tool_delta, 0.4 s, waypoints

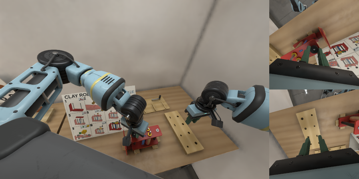R 297 436 249, -1 100 1, -98 -1 -21, 28. L -1 458 194, 1 100 1, -86 0 51, 26. Base. Camera 617, 0 65 76, 100 0 0

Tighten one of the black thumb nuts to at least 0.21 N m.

R500500500 L502500500500500599490
